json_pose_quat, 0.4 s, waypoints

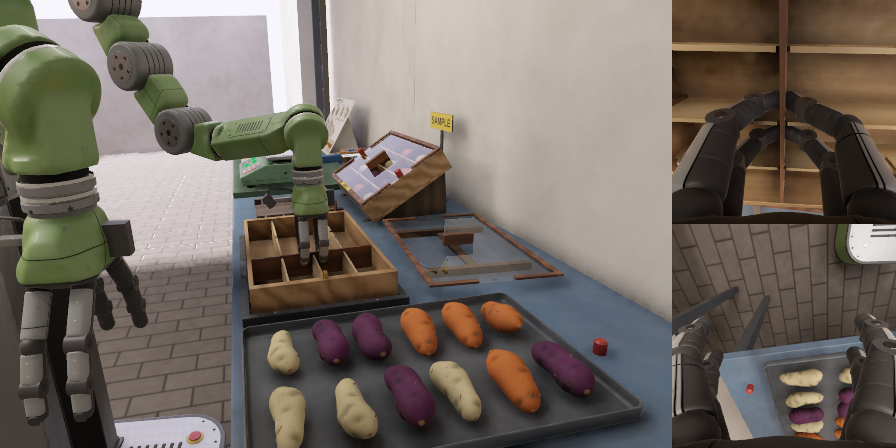R 275 -539 145, 0 0 -100, 0 100 0, 126, tips 18 -74 147, 18 74 147, -18 74 147, -18 -74 147. L 495 -79 50, 0 -5 -100, -12 99 -5, 0, tips 19 5 145, 18 -7 146, -18 -7 146, -18 6 145. Base. Camera 489 -951 398, 6 95 -31, 100 -8 -4
{"right": {"position": [0.275, -0.539, 0.145], "rotation": [0.001, 0.000, -1.000, -0.001], "gripper": 0.126, "thumb": [0.018, -0.074, 0.147], "index": [0.018, 0.074, 0.147], "middle": [-0.018, 0.074, 0.147], "ring": [-0.018, -0.074, 0.147]}, "left": {"position": [0.495, -0.079, 0.050], "rotation": [0.001, 0.059, -0.998, 0.023], "gripper": 0.000, "thumb": [0.019, 0.005, 0.145], "index": [0.018, -0.007, 0.146], "middle": [-0.018, -0.007, 0.146], "ring": [-0.018, 0.006, 0.145]}, "base": [0.000, 0.000, 0.000]}

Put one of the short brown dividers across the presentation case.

{"right": {"rotation": [0.001, 0.000, -1.000, 0.000]}, "left": {"position": [0.495, -0.079, 0.041], "rotation": [0.000, 0.059, -0.998, 0.023], "thumb": [0.018, -0.023, 0.126], "index": [0.018, 0.035, 0.110], "middle": [-0.018, 0.034, 0.111], "ring": [-0.018, -0.033, 0.113]}}
